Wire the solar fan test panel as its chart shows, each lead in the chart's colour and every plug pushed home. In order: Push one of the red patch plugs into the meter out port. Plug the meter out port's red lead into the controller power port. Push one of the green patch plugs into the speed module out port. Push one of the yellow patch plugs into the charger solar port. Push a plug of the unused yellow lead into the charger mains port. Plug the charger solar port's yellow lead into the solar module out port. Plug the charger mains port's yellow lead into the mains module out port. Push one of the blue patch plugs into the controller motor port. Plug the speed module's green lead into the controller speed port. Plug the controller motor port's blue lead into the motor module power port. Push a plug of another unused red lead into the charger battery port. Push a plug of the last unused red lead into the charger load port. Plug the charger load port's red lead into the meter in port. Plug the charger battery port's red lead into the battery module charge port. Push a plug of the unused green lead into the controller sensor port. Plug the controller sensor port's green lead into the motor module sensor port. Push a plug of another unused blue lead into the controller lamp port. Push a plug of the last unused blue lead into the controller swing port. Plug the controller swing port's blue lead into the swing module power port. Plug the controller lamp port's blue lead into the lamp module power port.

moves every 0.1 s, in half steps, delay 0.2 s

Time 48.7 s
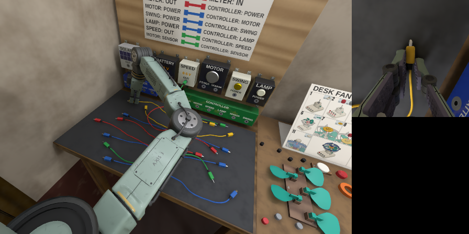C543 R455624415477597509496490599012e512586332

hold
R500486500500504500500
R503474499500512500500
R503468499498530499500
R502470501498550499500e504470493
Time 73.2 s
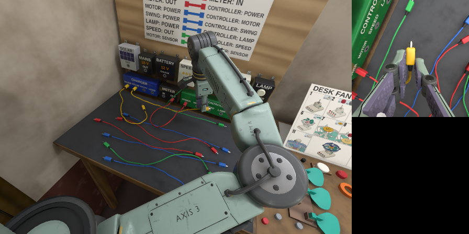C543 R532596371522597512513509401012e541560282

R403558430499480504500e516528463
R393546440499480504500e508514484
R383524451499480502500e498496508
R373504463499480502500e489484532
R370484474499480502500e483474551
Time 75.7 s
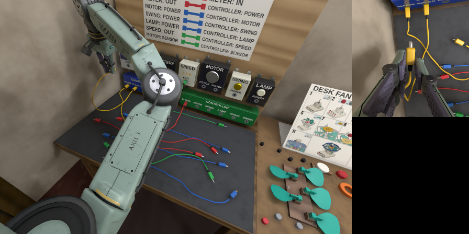C543 R436582412497597526588514455012e494556333

R523514552503492499500
R516508528
R508504509
hold
hold
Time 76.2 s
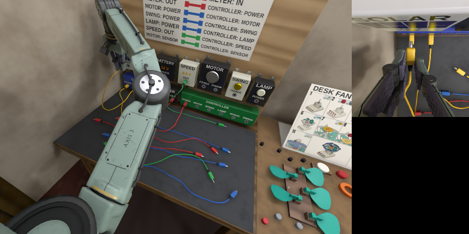C543 R442586426495596527592515463012e488560337

hold
hold
R505502510499500502500
R509504518497498501500
R511504518
R508502515
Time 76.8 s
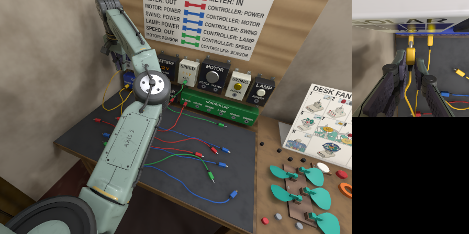C543 R442586427495596527591515463012e488561337

R506500515
R507500517
R509502518
R508502520
hold
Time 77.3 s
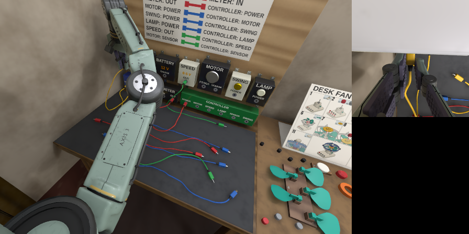C543 R444586430494597525592515463012e483561339

R506502513
hold
hold
R503502505
R501502498
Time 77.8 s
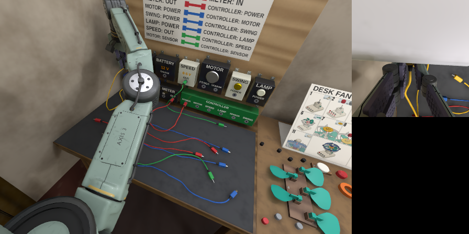C543 R445586431494597524592514464012e481561340

R499502497
hold
hold
R501502498500500500514
R503500499
hold
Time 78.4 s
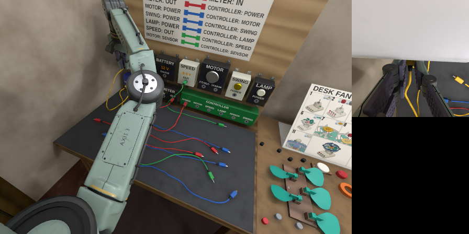C543 R444586431495596526592515463012e483561339

R498496499
R497482491
R499468477500498500500
R505468453498484499500e538480479
R515478434497466497500
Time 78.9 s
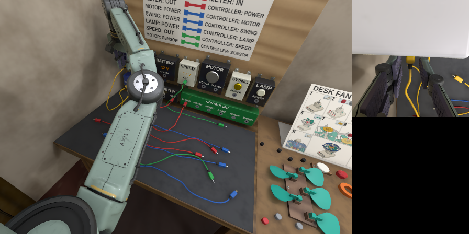C543 R444585430495596526592515463026e484561339

R548494419496454492500
R575510411496448492500
R587530413496446492500e614526443
R583550420496444492500e603538441
R565582437496444492500e585556454
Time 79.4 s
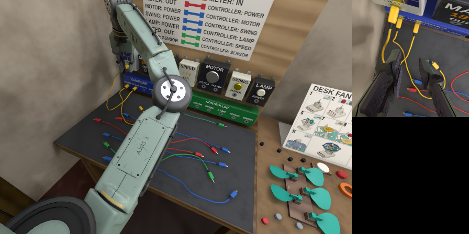C543 R454581412492597523599510494026e504560330

R543606457496446492500e562570470
R524610478499450491500e542566482
R509598492500456494500e523560495
R501574496499468496500e514542496
R500554500501478496500
